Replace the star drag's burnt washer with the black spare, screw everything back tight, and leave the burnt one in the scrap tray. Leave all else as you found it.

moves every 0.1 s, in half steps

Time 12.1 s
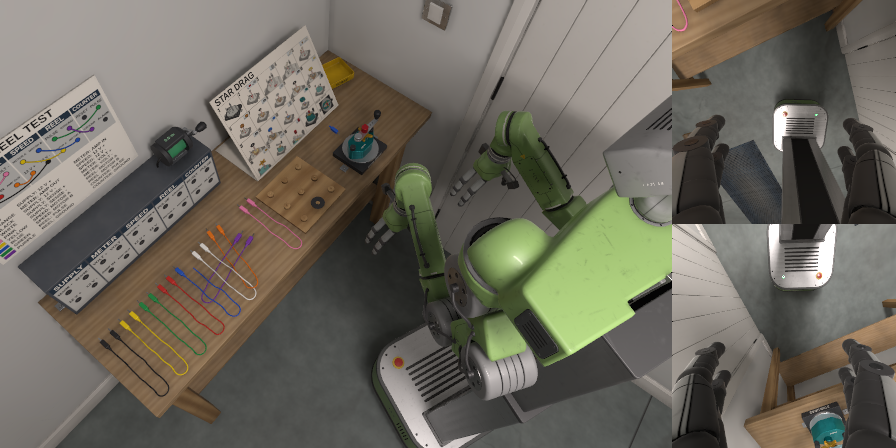C562 R614771426500600500412500452126t518426647i518574647m482574647r482426647e662737372 L555782393500600500588500547126t518574647i518426647m482426647r482574647e577743323

R501500497 L501500497
L501500497 B503500503
B511499511
B522498522
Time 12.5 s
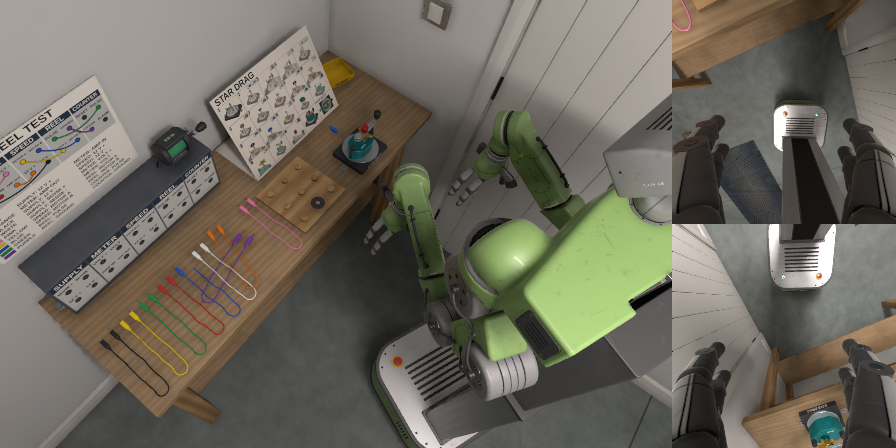C562 R611771427499600501413500451126t518426647i518574647m482574647r482426647e661737374 L553781393499600500587500549126t518574647i518426647m482426647r482574647e576743324

B533497533
B543497542
B551497550
R496502506 L496502506 B555497555
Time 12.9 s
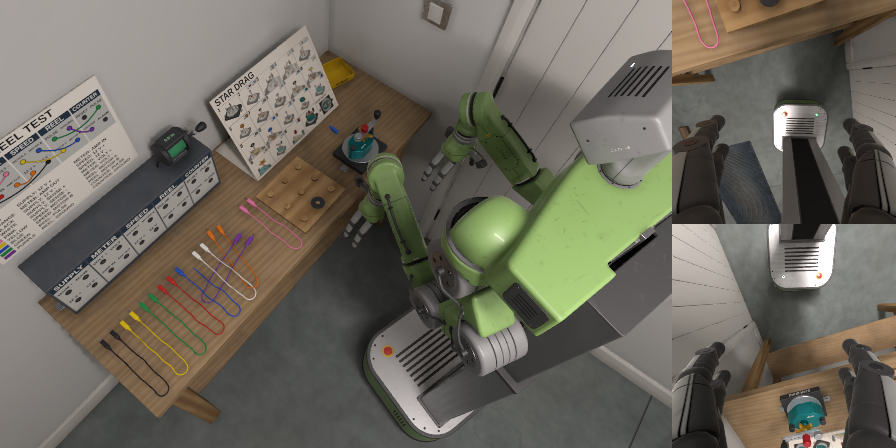C562 R591772442500600500420500440126t518426647i518574647m482574647r482426647e648737393 L537782401499600500580501560126t518574647i518426647m482426647r482574647e570743333

B557497557
B558497557
B555497555
B551497551
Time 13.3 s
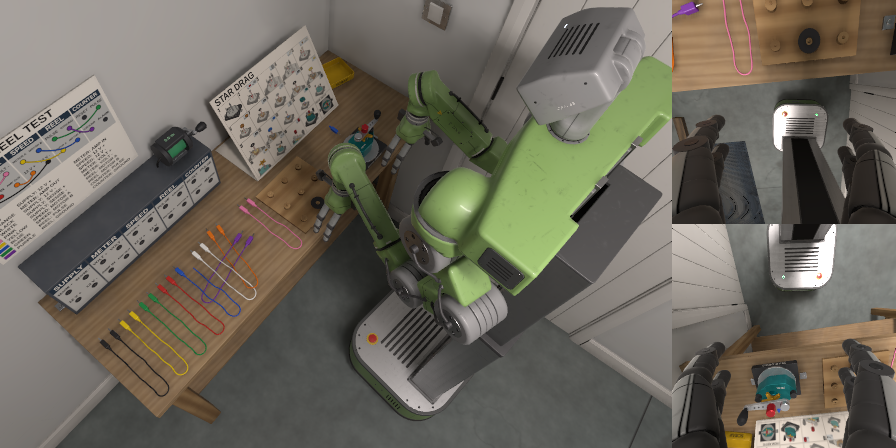C562 R561772455500600500431500428126t518426647i518574647m482574647r482426647e626737416 L516782406500600500569500572126t518574647i518426647m482426647r482574647e559743344

B544497544
B535498535
B525498525
B514499514
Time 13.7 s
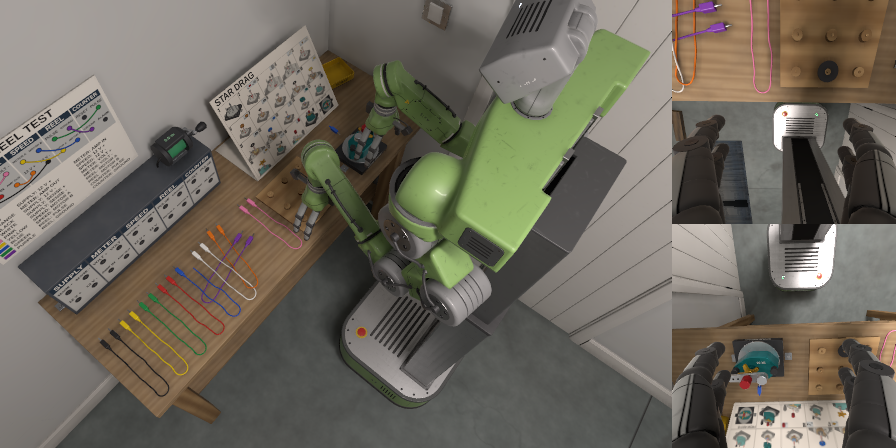C562 R545772461500600500438500422126t518426647i518574647m482574647r482426647e611737429 L503782407500600499563500578126t518574647i518426647m482426647r482574647e552743350

hold
hold
hold
hold
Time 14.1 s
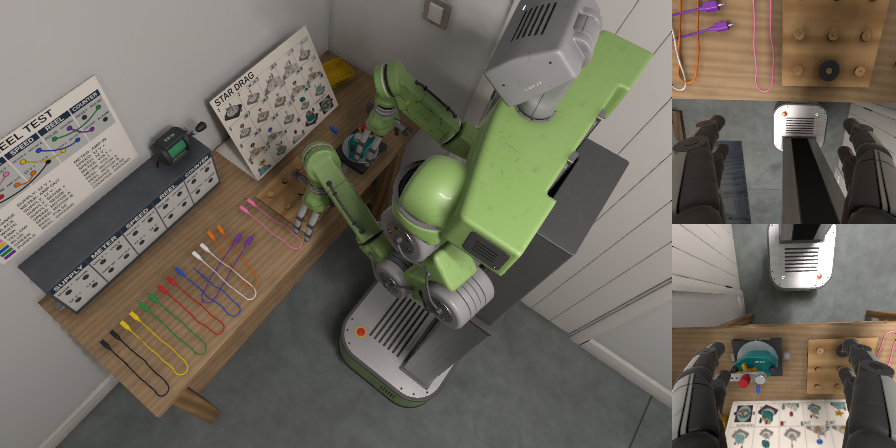C562 R545771460500600500438500421126t518426647i518574647m482574647r482426647e610737430 L504782406499600500562500578126t518574647i518426647m482426647r482574647e551743351

hold
hold
hold
hold
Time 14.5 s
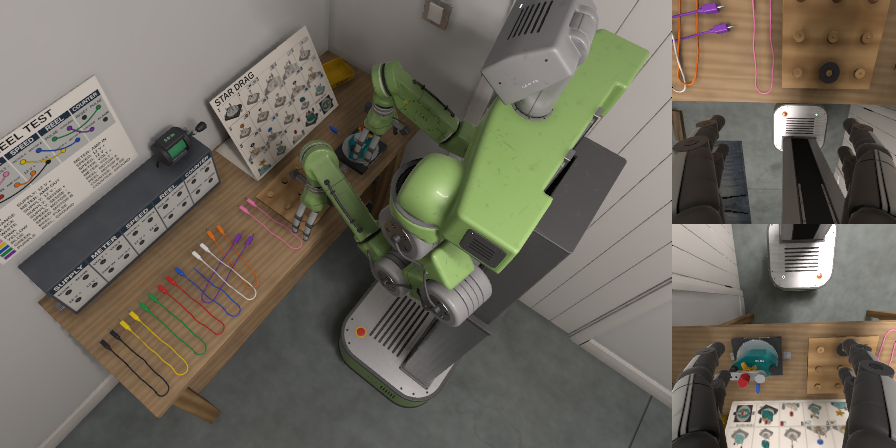C562 R543772461500600500438500421126t518426647i518574647m482574647r482426647e609737430 L503782407500600500562500578126t518574647i518426647m482426647r482574647e551743351

hold
R487500505t500503500i500498500m500498500r500502500 L480498499500494500500
R468504516t500508500i500492500m500492500r500508500 L453498500500486500500
R454506530t500512500i500488500m500488500r500512500 L432496495500482500500
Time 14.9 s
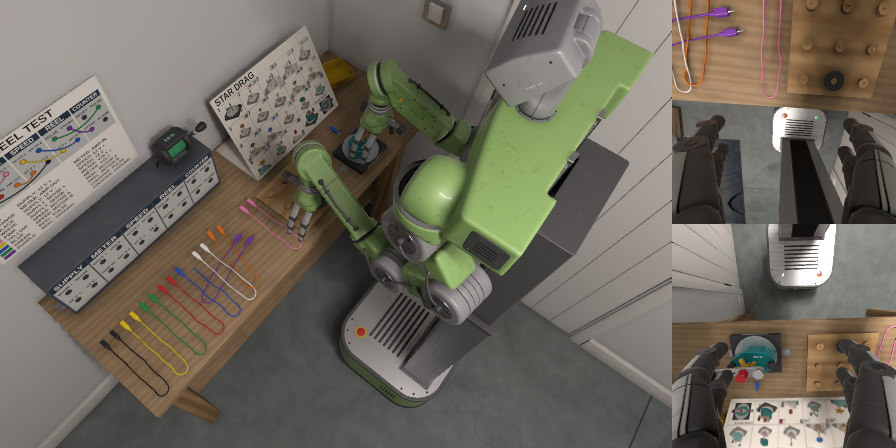C562 R540772462500600500438500421120t518432647i518568647m482568647r482432647e606737432 L497782407500600500557500582126t518574647i518426647m482426647r482574647e548743354

R446508539t500511500i500489500m500489500r500511500 L425496487500478500500
R444506555t500508500i500489500m500489500r500511500 L423496475501476502500
R447504571501502502500t500505500i500489500m500489500r500511500 L420496463501472502500
R469500582t500504500i500489500m500489500r500511500 L417494450501470502500
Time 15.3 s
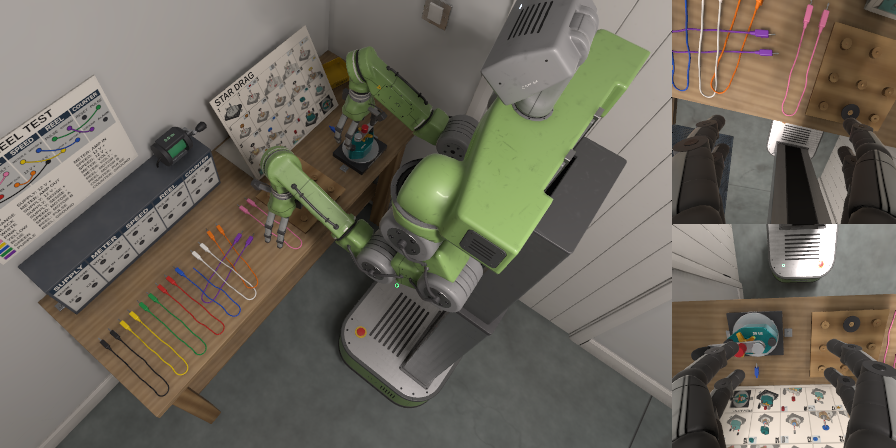C562 R528774475501600499438500422096t518442647i518554647m482554647r482446647e593737439 L480781401501600500540500591126t518574647i518426647m482426647r482574647e541742358

R493498584t500505500i500489500m500489500r500511500 L417494437499468503500
R518500577t500507500i500489500m500489500r500511500e491490527 L422494422499466503500e464486501
R531504565503502501500t500508500i500489500m500489500r500511500 L428492409499464503500
R535512549t500509500i500489500m500489500r500511500 L444492395499464503500
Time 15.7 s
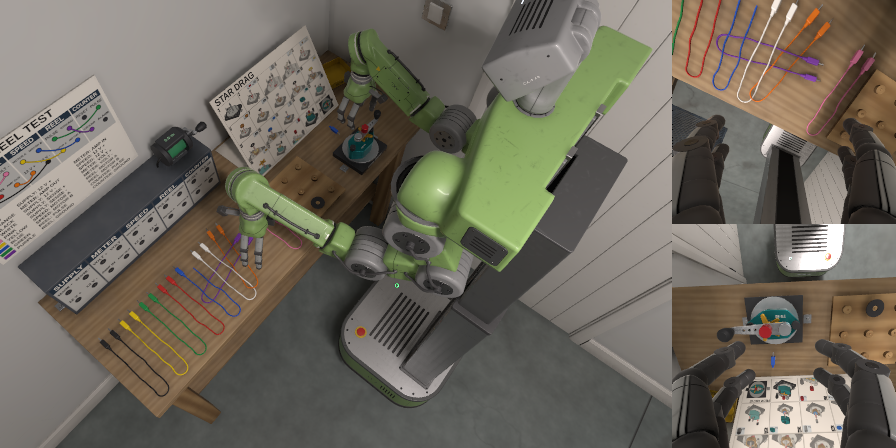C562 R531775491500600499437500422075t518451647i518541647m482541647r482459647e589736446 L463780384500600500516500599126t518574647i518426647m482426647r482574647e533739359

R532520535t500509500i500488500m500488500r500512500 L461496382498462501500
R521524518t500509500i500488500m500488500r500512500 L471494376498460501500
R509526507t500508500i500488500m500488500r500512500 L478494372499460503500
R503518501t500511500i500494500m500494500r500506500 L488494370499462503500
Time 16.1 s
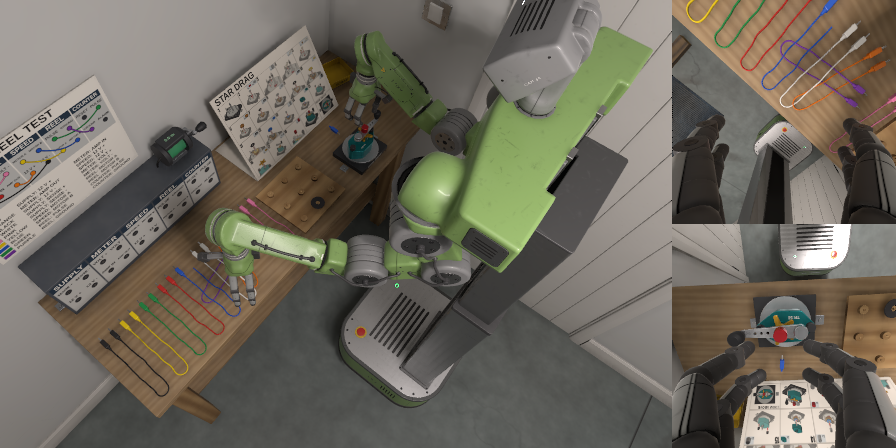C562 R534779494500600500437500422053t518460647i518530647m482530647r482470647e591739447 L457779361500600501491499600126t518574647i518426647m482426647r482574647e531739354

Rt500512499i500494499m500494499r500506499 L499494370498462501500
Rt500512500 L508494373497460499500
Rt500502500i500494499m500494499r500506499 L517494374497460499500
Rt500506499i500487497m500487497r500513497 L526494380498462501500
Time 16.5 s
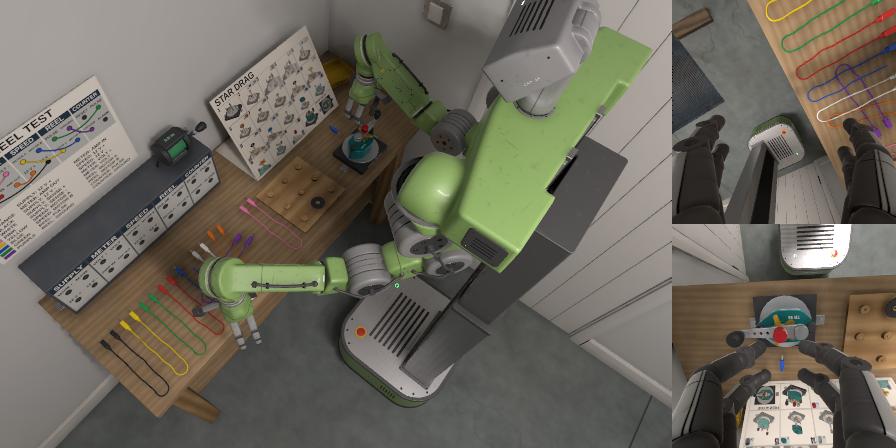C562 R534780494500600500437500422035t518473647i518524646m482524646r482476646e591740447 L458778335501600501463499593126t518574647i518426647m482426647r482574647e530738348

Rt500504499i500500501m500500501r500500501 L532494386498464501500
Rt500508498i500494498m500494498r500506498 L539494392497466499500
Rt500501500i500506501m500506501r500494501 L543494399497468499500
L545496409497468499500
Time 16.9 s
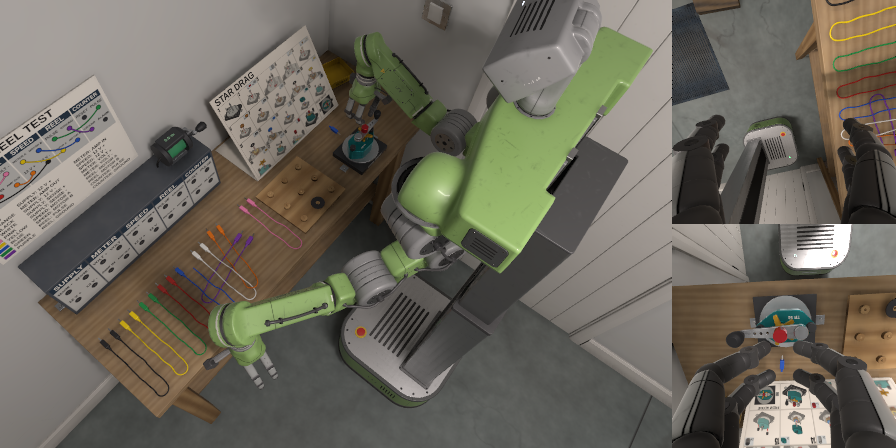C562 R534780494500600500437500422025t518478646i518519645m482519645r482481645e591740447 L466777309500600501439499579126t518574647i518426647m482426647r482574647e532737343

Rt500498501 L547496419498470501500
Ri500503501m500503501r500497501 L546494428498474501500
L545494437497478499500
L540496447497480499500
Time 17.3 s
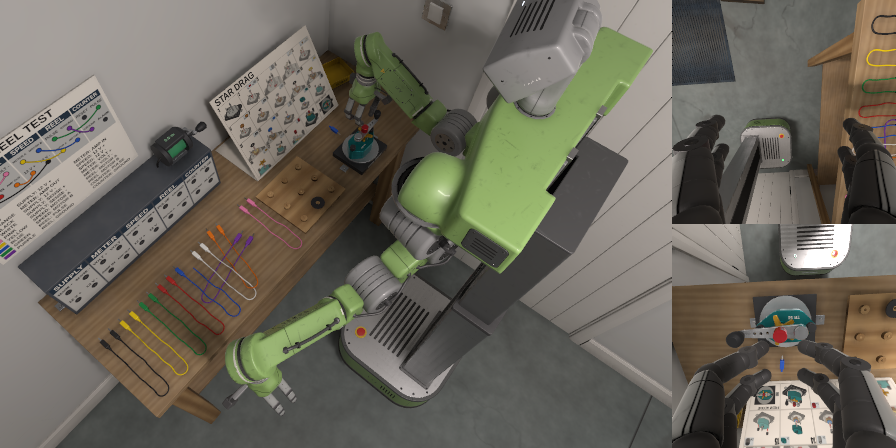C562 R534780494500600500437500422031t518476646i518523646m482523646r482477646e591740447 L474776296500600501427499568126t518574647i518426647m482426647r482574647e533736339

L534498460497484499500
L521498477500490500500
L510498492
hold
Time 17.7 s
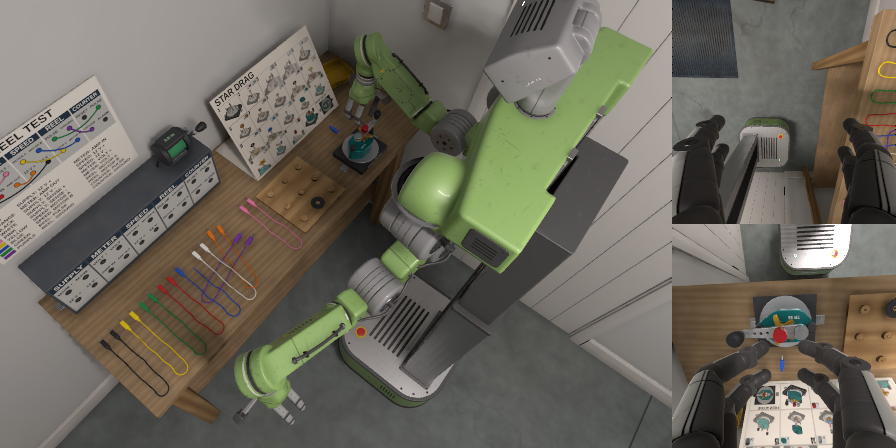C562 R534780494500600500437500422031t518476646i518524647m482524647r482476647e591740447 L479776290500600501421499562126t518574647i518426647m482426647r482574647e534736338

hold
hold
hold
R506498500 L504498499
hold
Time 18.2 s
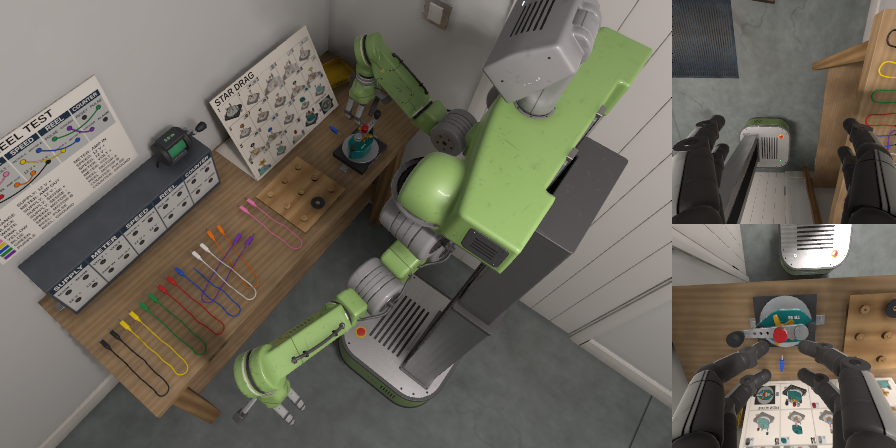C562 R534780494500600500437500422031t518476646i518524647m482524647r482476647e591740447 L479776290500600501422500562126t518574647i518426647m482426647r482574647e534736338

L504498500
hold
hold
R504504505500502500500
